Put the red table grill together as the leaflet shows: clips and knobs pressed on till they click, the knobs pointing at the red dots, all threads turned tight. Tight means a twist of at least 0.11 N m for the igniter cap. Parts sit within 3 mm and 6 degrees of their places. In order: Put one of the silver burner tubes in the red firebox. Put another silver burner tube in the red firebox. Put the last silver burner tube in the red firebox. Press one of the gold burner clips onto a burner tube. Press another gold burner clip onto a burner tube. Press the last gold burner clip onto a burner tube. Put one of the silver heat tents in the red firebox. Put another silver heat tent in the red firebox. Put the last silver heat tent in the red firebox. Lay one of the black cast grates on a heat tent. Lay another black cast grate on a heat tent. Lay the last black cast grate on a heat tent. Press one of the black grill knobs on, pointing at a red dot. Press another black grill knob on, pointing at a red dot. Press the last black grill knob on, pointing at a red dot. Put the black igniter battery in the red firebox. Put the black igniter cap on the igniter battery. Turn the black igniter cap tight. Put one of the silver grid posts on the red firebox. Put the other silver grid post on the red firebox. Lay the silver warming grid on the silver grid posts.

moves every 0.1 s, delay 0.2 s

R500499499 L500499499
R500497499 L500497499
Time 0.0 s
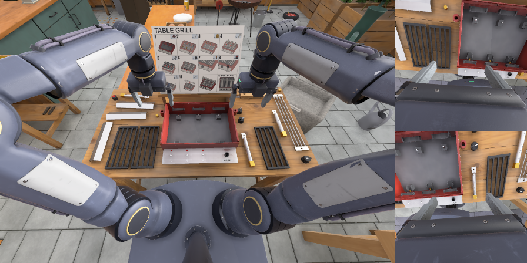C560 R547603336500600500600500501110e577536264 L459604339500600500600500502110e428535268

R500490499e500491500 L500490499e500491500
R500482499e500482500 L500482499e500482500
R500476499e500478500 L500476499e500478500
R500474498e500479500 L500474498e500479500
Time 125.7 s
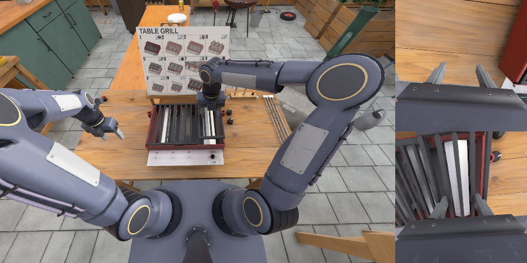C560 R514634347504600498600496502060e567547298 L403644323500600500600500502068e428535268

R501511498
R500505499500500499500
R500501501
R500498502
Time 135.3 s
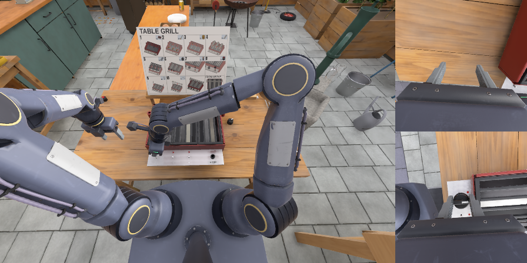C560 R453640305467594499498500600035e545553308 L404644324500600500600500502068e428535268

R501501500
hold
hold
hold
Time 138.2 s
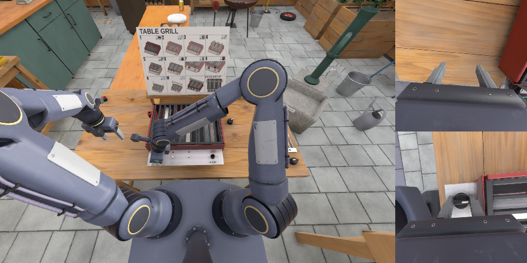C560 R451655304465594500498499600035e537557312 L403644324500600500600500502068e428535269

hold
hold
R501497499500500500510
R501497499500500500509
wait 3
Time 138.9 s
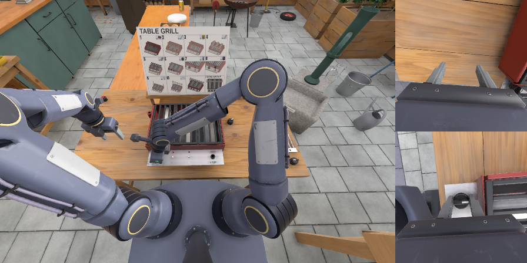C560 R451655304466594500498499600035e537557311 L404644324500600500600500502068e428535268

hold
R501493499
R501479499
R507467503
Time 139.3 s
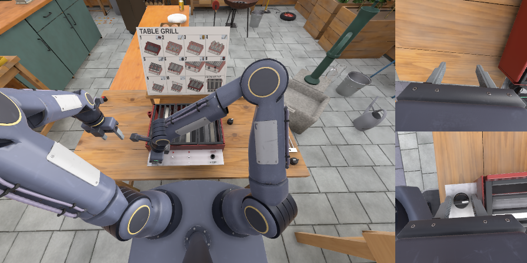C560 R451654304466594500498499600044e537557311 L404644324500600500600500502068e428535268

R518461510500501500500
R531467519499502499500
R544478527499503498500
R551489532500504497500
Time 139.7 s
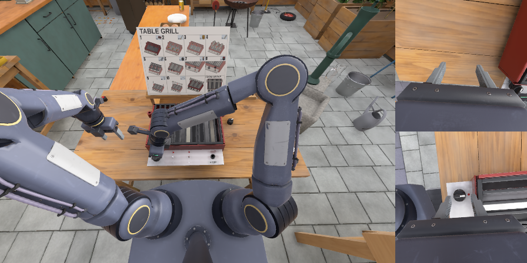C560 R455641306466594500498499600044e546553308 L404644324500600500600500502068e428535268

R554495533500505497500
R555499534500505497500e540502491
R554502534500505497500e536504491
R555503535500505496500e531504490
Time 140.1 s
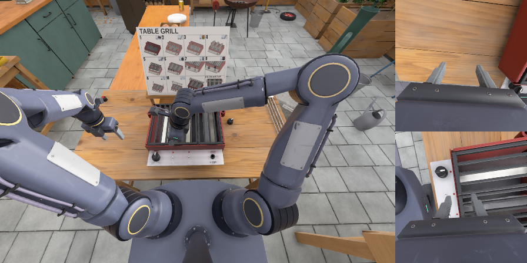C560 R475635320469595501504500600044e565550304 L403644324500600500600500502068e428535268

R553503534500505496500
R554504534500506496500
R553505533500506497500
R554505534500505497500
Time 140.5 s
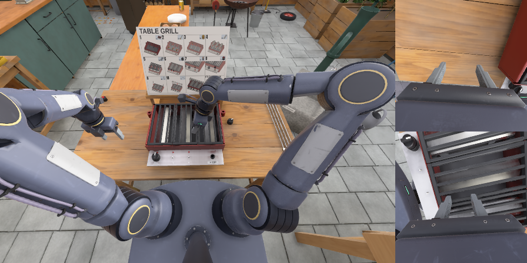C560 R499636335474596503512500599044e579552299 L403644324500600500600500502068e428535268

R554505534499505496500
R552508533499505496500
R552512532500505497500e515514505
R549517530500505497500e515517508
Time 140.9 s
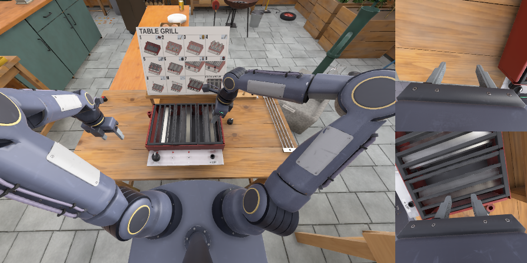C560 R522638350479598504520500598044e587554296 L403644324500600500600500502068e428535268

R542521527500504498500
R531525519
R519526511500501499500
R508519505
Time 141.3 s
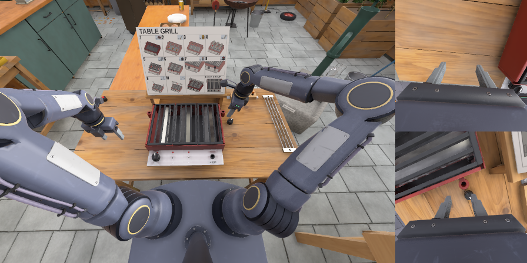C560 R543646364482598504526501596044e594561299 L403644324500600500600500502068e428535268

R503509501
hold
hold
hold
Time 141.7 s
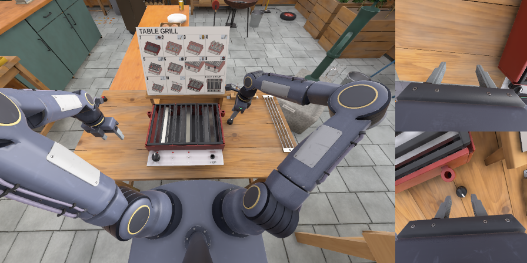C560 R548654367483598504527501596044e595566302 L403644324500600500600500502068e428535268

hold
hold
R499499499
R498499499
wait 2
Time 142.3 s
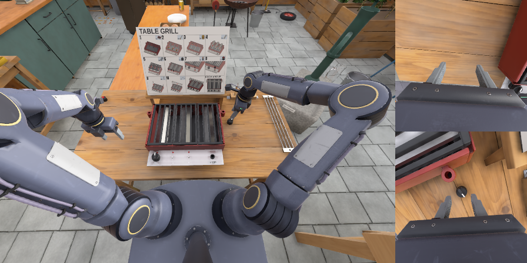C560 R548654367483598504527501596044e595566302 L403644324500600500600500502068e428535268

hold
R500499499500500500507
hold
hold
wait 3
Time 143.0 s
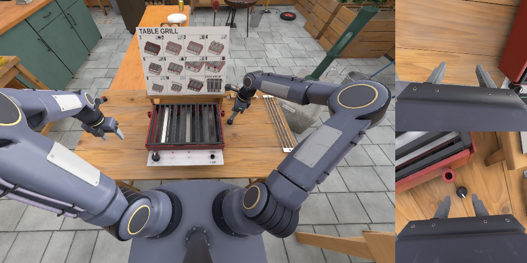C560 R548654367483598504527501596051e595566302 L403644324500600500600500502068e428535268

R500506499501499500500
R500518500501497500500
R499529500500497500500
R499535500500497500500
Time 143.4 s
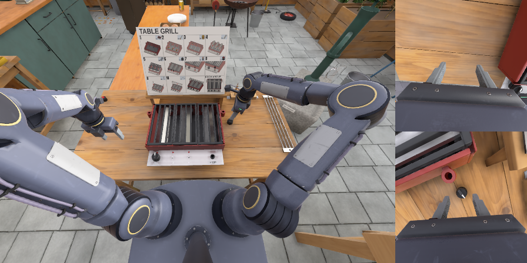C560 R548656367483598505526500597051e595566303 L403644324500600500600500502068e428535268

R499533499
R501525499
R501513499
R500505499
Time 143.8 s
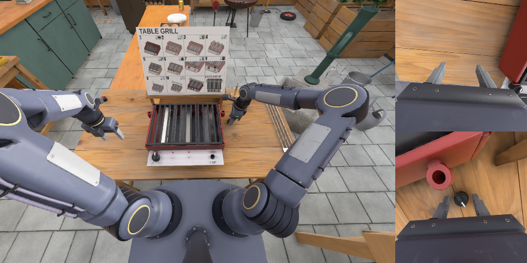C560 R547670367483598504522500597051e595573308 L403644324500600500600500502068e428535268

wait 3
R500499499500500500460
R500499499500500500460
R500499499500500500460
hold
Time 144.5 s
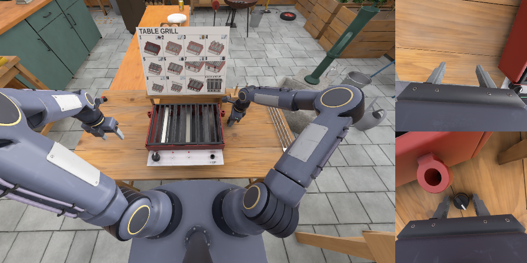C560 R548673367483598504523500597051e595574309 L403644324500600500600500502068e428535268

R500499499500500500460
R500499499500500500490
R500492499500500500490
R500480500500500500490e502494494
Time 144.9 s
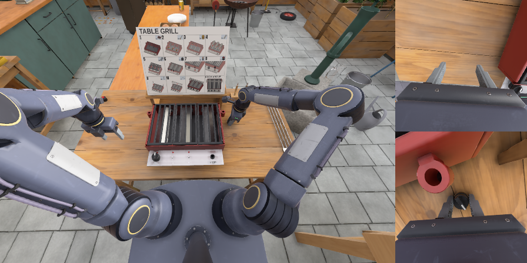C560 R548673367483598504523500597034e595574309 L403644324500600500600500502068e428535268

R500467499
R500456498
R498446497500497500500
R495442494500493500500
